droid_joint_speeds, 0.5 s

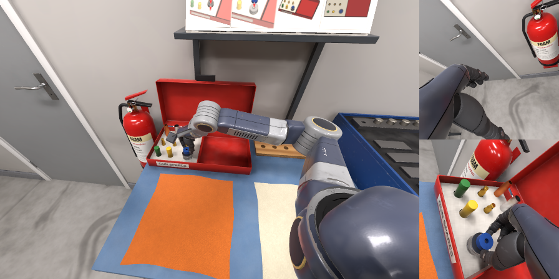R joints 43 84 -82 101 60 -71 44, 538 -128 914, 0 0 -100, 97 25 0, 12, tips 11 29 124, 16 67 126, 7 44 69, -10 41 62, -22 41 56. L joints 50 98 -32 82 68 -115 21, 495 320 1178, 0 0 -100, -100 0 0, 96, tips 15 12 123, 21 -106 124, 4 -106 125, -13 -107 122, -28 -104 102. Torso joints 489. Base. Head -24 42. Camera 111 -34 1357, 68 -30 -67, -41 -91 0

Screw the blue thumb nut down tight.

[0.00, 0.00, 0.00, 0.00, 0.00, 0.00, 0.00, 0.81, -0.003, -0.007, -0.001, -0.001, 0.008, 0.000, 0.000, 0.000, 0.000, 0.000, 0.000, 0.000, 0.000, 0.000, 0.000, 0.00, 0.00, 0.00, 0.00, 0.00, 0.00, 0.00, 0.00, 0.000, 0.000, 0.000, 0.000, 0.000, 0.000, 0.000, 0.000, 0.000, 0.000, 0.000, 0.000, 0.000, 0.000, 0.000, 0.000, 0.000, 0.000, 0.000, 0.00, 0.00]
